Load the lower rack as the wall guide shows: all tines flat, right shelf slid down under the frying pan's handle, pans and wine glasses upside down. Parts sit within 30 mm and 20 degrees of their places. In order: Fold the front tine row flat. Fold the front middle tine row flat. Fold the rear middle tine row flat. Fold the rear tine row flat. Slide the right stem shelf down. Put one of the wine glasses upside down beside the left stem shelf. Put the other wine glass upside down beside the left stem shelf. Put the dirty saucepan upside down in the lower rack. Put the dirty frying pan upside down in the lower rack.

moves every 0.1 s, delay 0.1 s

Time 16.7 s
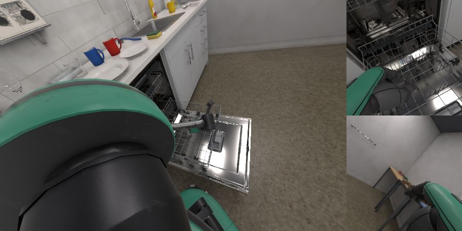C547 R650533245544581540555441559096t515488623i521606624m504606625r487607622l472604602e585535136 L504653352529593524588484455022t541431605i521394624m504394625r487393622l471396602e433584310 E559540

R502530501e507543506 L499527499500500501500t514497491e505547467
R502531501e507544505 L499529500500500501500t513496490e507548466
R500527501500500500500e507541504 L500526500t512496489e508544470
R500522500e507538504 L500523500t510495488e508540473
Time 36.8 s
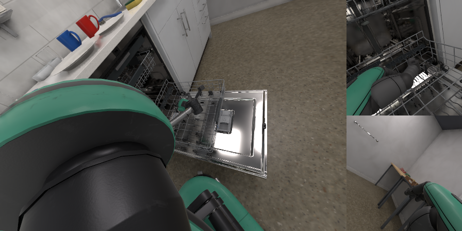C549 R636522241542581541554441561096t515488623i521606624m504606625r487607622l472604602e582543137 L465646369503593537581520444009t573419575i521395625m504394626r488393622l471396602e420586285 E559540

L531500451494503496500e502506482
L531499452495503496500t501500500e504506482
L532499452495503496500e505506483
L532500452494503496500e507507483
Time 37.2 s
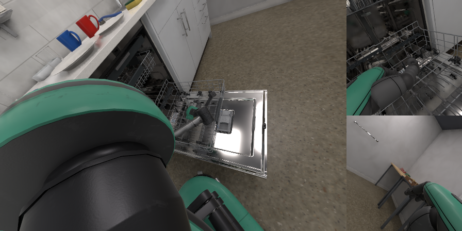C549 R636522241542581541554441561096t515488623i521606624m504606625r487607622l472604602e582543137 L478646349509595531579512440009t573419575i521395625m504394626r488393622l471396602e420588277 E559540

L531500452494503496500e508507484
L530501454495502496500e509507484
L525509463496502496500e510507487
L520519475e511506491
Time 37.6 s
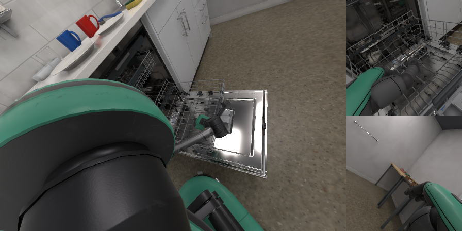C549 R636522241542581541554441561096t515488623i521606624m504606625r487607622l472604602e582543137 L491647330515596523577503437009t573419575i521395625m504394626r488393622l471396602e424591271 E559540

L513530486498501499500
L509534493
L510526495
L515513494t499500500
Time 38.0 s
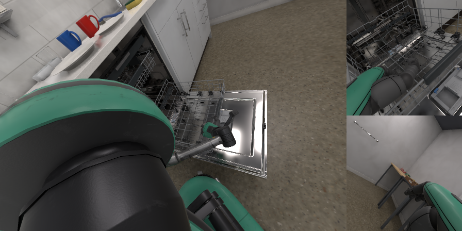C549 R636522241542581541554441561096t515488623i521606624m504606625r487607622l472604602e582543137 L496659324517596521577501436009t573419575i521395625m504394626r488393622l471396602e429594268 E559540

L519504493
L520501492t499500500
L519499493e515505502
L516498494t501500500e511504508
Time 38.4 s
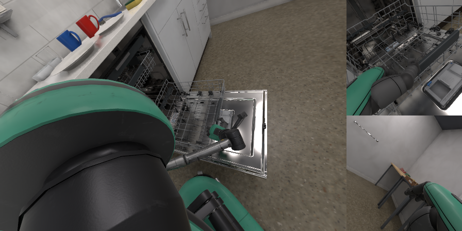C549 R636522241542581541554441561096t515488623i521606624m504606625r487607622l472604602e582543137 L503661322517596521577501436010t572419575i521393624m504394626r488393622l471396602e435596267 E559540

L503489500i500503501e497499509
L488477508i500506502e484494507
L480463514i500503501e477491506
L482455514i500498499e480492507
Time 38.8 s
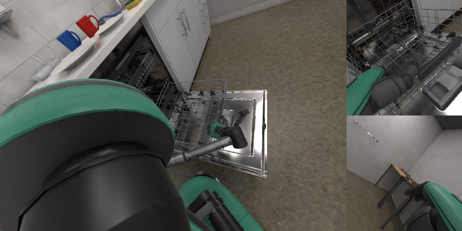C549 R636522241542581541554441561096t515488623i521606624m504606625r487607622l472604602e582543137 L503654323517596521577500436007t573419575i521399626m504394626r488393622l471396602e435596270 E559540

L489466510i500495498
hold
L499498501
L500500500
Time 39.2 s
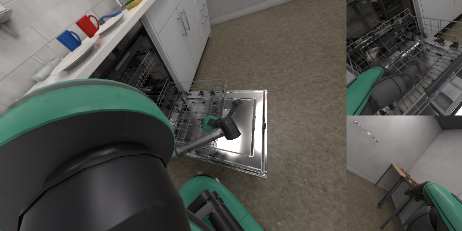C549 R636522241542581541554441561096t515488623i521606624m504606625r487607622l472604602e582543137 L499643326517596521577500436007t573419575i521399626m504394626r488393622l471396602e429594272 E559540

L503498501500501500500
L522489507499510498500t499500500
L544478514498520495500
L556469518498526494500t499500500e519502532
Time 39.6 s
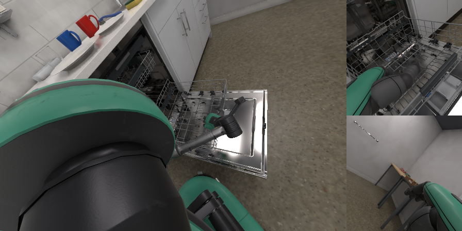C549 R636522241542581541554441561096t515488623i521606624m504606625r487607622l472604602e582543137 L505641328521596518571498429007t573419575i521399626m504394626r488393622l471396602e431594273 E559540

L558466518498527495500e521500535
L556462517500528495500t501500500e521498535
L554457515501529495500e521496533
L551453512504530495500e520494533
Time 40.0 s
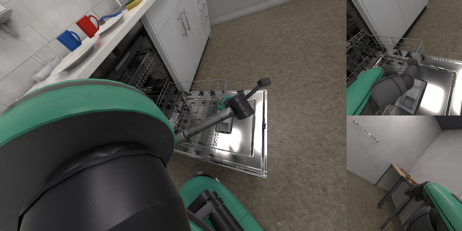C549 R636522241542581541554441561096t515488623i521606624m504606625r487607622l472604602e582543137 L528627334532595507539494408007t573419575i521399626m504394626r488393622l471396602e439595286 E559540

L550450511506530496500e520491533
L546447509508529496500e520488533
L543443507509529496500e520486532
L538441504511529497500e518484531
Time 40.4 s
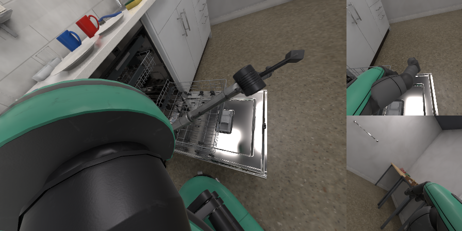C549 R636522241542581541554441561096t515488623i521606624m504606625r487607622l472604602e582543137 L548606338538593501499501400007t573419575i521399626m504394626r488393622l471396602e448591300 E559540

L535439502513529497500e517482531
L531436501515528497500e516479530
L528434499517528497500
L524432497519527497500t499500500
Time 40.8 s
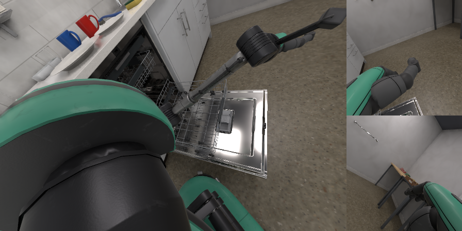C549 R636522241542581541554441561096t515488623i521606624m504606625r487607622l472604602e582543137 L562581339541591502460520410007t573419575i521399626m504394626r488393622l471396602e456584312 E559540

L520432495520526497500
L515431493522525497500t499500500
L511430491523524497500
L507430489524523497500t501500500
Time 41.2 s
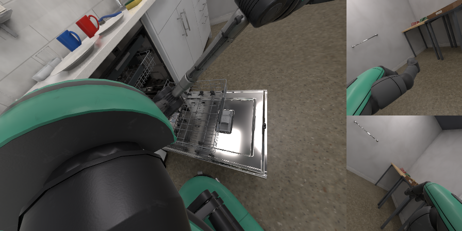C549 R636522241542581541554441561096t515488623i521606624m504606625r487607622l472604602e582543137 L570554337546588514434544440007t572419575i521399626m504394626r488393622l471396602e462574322 E559540

L505433488524522497500
L502455492517515497500
L500480497
hold
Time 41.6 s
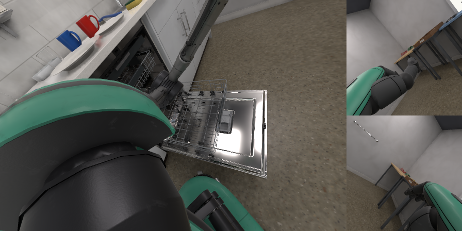C549 R636522241542581541554441561096t515488623i521606624m504606625r487607622l472604602e582543137 L572531334553581525424559472007t573419575i521399626m504394626r488393622l471396602e466564330 E559540

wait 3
L500500499
hold
Lt499500500
hold
L499500500t499500500
hold
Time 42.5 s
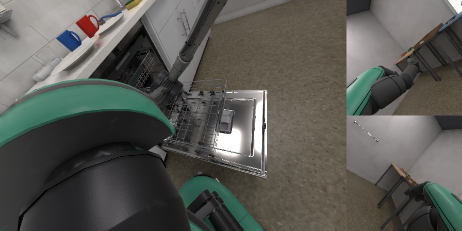C549 R636522241542581541554441561096t515488623i521606624m504606625r487607622l472604602e582543137 L572531334554581524424559472007t572419575i521398626m504394626r488393622l471396602e466564329 E559540

Lt500502501
Lt507515513i501496499m501500500r499506501l501501501
Lt502541533i502496499r499531498l502516506
Lt478565544i503496499m502500500r501561475l506548501
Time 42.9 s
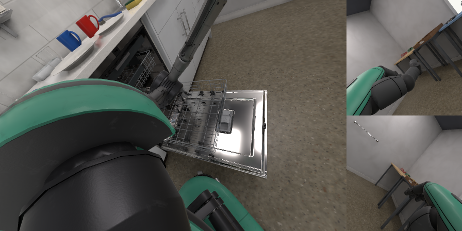C549 R636522241542581541554441561096t515488623i521606624m504606625r487607622l472604602e582543137 L572531334554581524424559472017t576427583i521397625m504394626r487398623l471397602e465564329 E559540

Lt442573534r503556449l508562476
Lt441552515r501530452l505544452
Lt462528500r501506474l507514461
Lt488511497r501501493l502498481
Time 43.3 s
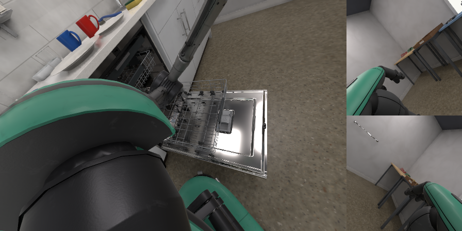C549 R636522241542581541554441561096t515488623i521606624m504606625r487607622l472604602e582543137 L572531334554581524424559472096t522505625i524394624m506394626r490460573l478463571e465564329 E559540

Lt497505499r500499495l501499494
R499499500 L500498499r500499496l501499496e499496502
R499495499 L500495499e499493501
R499489499500500499500e498494501 L499490500e499490498
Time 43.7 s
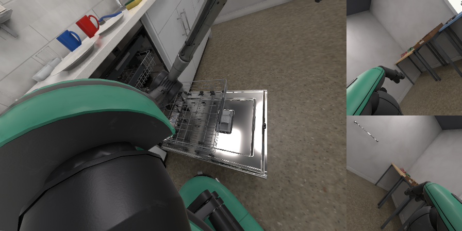C549 R636522241542581541554441561096t515488623i521606624m504606625r487607622l472604602e582543137 L572531334554581524424559472096t516513623i524394624m506394626r490460567l478461560e465563330 E559540

R499484499e497490502 L498484499e498487495
R498482499e495486502 L498481499e496482493
R498479499e494481501 L499479499e495477492
R499476499e493477501 L499476500501500499500e494474492
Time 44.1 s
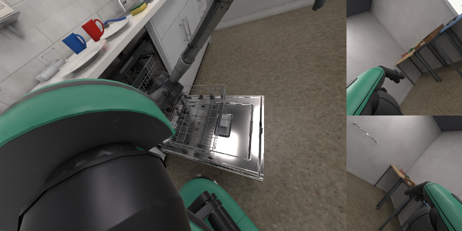C549 R638523241543580541554441560096t515488623i521606624m504606625r487607622l472604602e583547139 L576532335554580524424559473096t516513623i524394624m506394626r490460566l478461560e469566331 E559540

R499473499501500500500e494476502 L499473499e496473492
R500472500e495476503 L499472500e498472493
R500473500e495477504 L500474500e498472493
R500477500e494477502 L500477500e496473493
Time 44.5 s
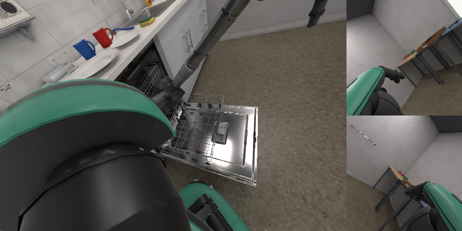C548 R644525243544580541554440559096t515488623i521606624m504606625r487607622l472604602e585550143 L582534337555580524424560475096t516513623i524394624m506394626r490460566l478461560e474568332 E559540

R499478500e493477501 L500478499e495474493
R500478500500500499500e493476501 L499478500e495474493
R500479500e493476500 L499479500e495475492
R500479500e493476501 L500479500e495475493
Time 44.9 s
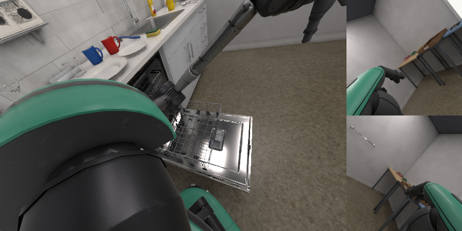C547 R649528244545580540555440558096t515488623i521606624m504606625r487607622l472604602e587553146 L588537340556580523424560475096t516513623i524394624m506394626r490460566l478461560e478569333 E559540

R500480500e493477501 L500480499e495475493
R500478500e494476502 L500479500e496474493
R500478500e494476501 L500479500e496474493
R499477500e494476502 L500477500e497474494
